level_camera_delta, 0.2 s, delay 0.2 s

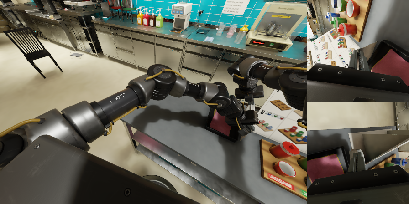R 567 472 408, 62 78 -6, 69 -58 -43, 2. L 467 473 247, 77 62 -16, -55 77 34, 8. Base. Head 20 49. Camera 595, 0 75 66, 100 0 0

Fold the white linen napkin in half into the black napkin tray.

R500500500500500500499 L499501500500500500498 B500500500
